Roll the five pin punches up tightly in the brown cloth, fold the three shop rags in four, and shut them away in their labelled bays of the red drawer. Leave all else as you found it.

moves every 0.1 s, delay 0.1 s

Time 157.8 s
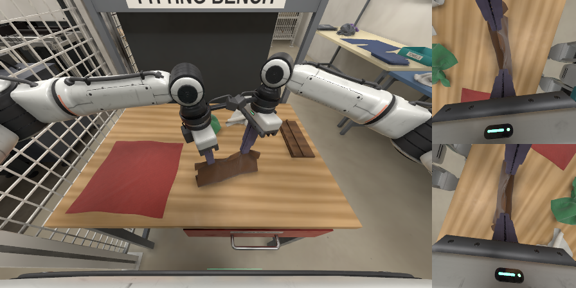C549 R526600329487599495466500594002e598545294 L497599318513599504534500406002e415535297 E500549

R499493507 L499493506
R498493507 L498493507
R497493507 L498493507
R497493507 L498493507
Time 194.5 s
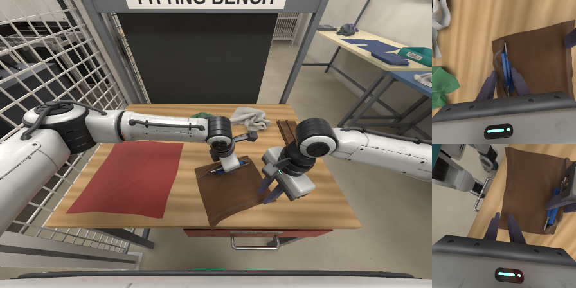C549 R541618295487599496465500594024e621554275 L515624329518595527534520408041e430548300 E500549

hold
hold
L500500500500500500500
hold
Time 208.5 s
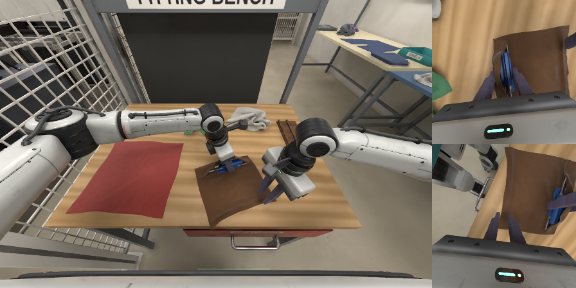C549 R541618295487599495465500594024e621554275 L515626331524597509535500406049e429551299 E500549

hold
hold
L500501501
hold
hold
hold
hold
hold
hold
hold
hold
hold
hold
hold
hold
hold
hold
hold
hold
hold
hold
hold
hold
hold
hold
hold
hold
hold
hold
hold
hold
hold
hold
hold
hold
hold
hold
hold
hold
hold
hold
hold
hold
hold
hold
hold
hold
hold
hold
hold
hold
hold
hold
L500501501
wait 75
L500501500500500500507
hold
L500501500500500500510
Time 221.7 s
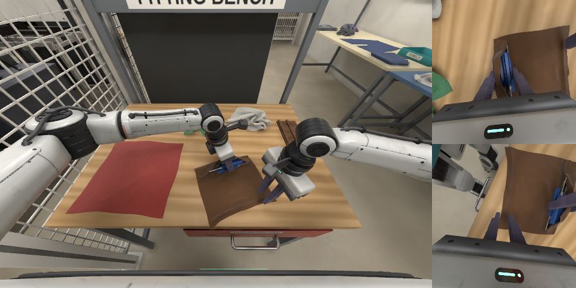C549 R541618295487599495465500594024e621554275 L515626332524597509535500406049e429551299 E500549

L500501500500500500504
L500500500
hold
L500500500500500500493
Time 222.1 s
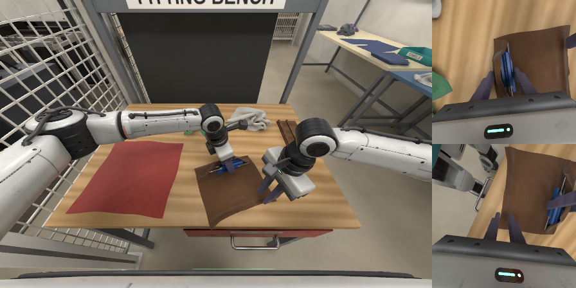C549 R541618295487599495465500594024e621554274 L514626331524597509535500406053e429551299 E500549

hold
hold
hold
L500499501
L500497500
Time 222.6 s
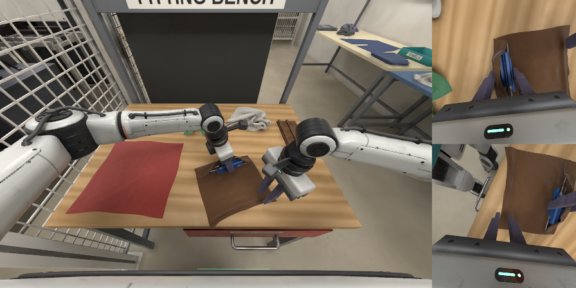C549 R541618295487599495465500594024e621554275 L514626331524597509535500406052e428551299 E500549

L500496500
L500495500
L500494499
L501495499
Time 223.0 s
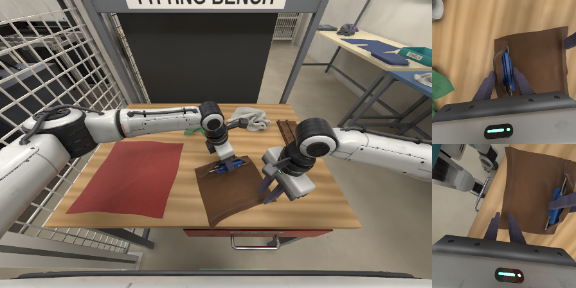C549 R541618295487599495465500594024e621554274 L514624332524597509535500406052e428550299 E500549

L501495499499500500497
L502497496499500500497
L502499493500500500494
L503500491
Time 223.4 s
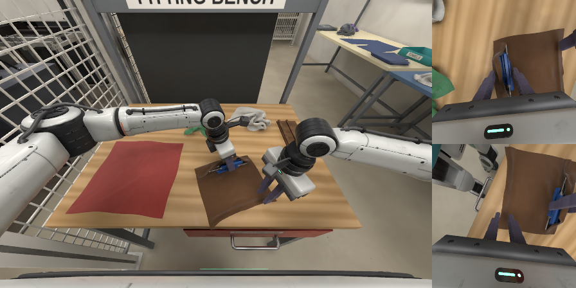C549 R541618295487599495465500594024e621554274 L515622330524597509535500406052e428549299 E500549

L503500492
L502499493
L501497495500500500496
L501496497
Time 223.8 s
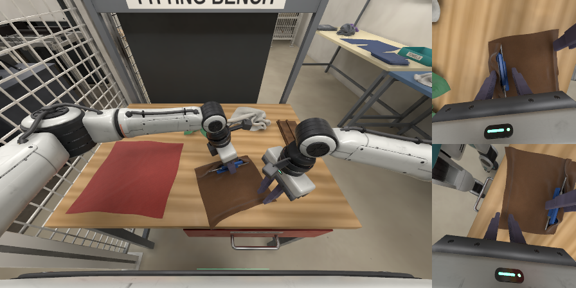C549 R541618295487599495465500594024e621554274 L516622327524597509535500406041e428549299 E500549

L502496497500500500496
L502496496
L502497496500500500496e501495501
L502498495
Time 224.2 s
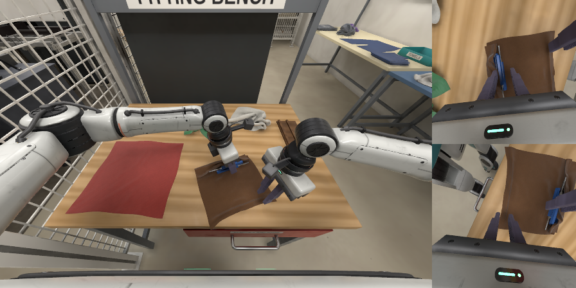C549 R541618295487599495465500594024e621554274 L517620325524597509535500406034e428549299 E500549

L502499495
hold
L500500499
hold
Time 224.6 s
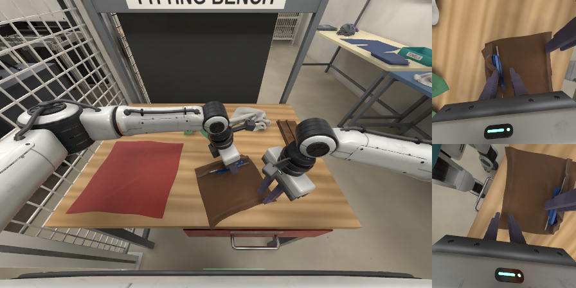C549 R541618295487599495465500594024e621554274 L517620324524597509535500406034e429548299 E500549

hold
hold
hold
hold
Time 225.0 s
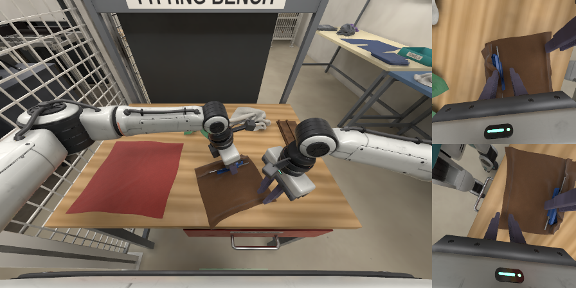C549 R541618295487599495465500594024e621554274 L517620324524597509535500406034e429548299 E500549

hold
L499490497500500500496
L497481492500500500493
L492484478499500501500
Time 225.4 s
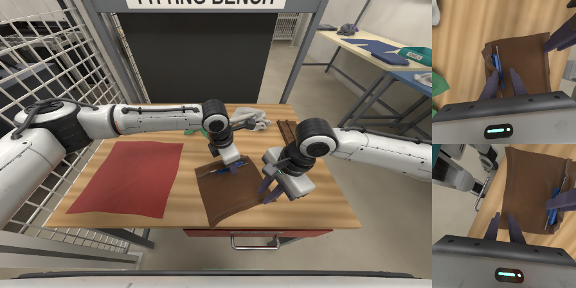C549 R541618295487599495465500594024e621554274 L517617323524597509535500406034e428547299 E500549

L488493465499500503500
L486498459499500504494
L487500459498500503500e493494499
R500501500 L491504464498500503500e499496500
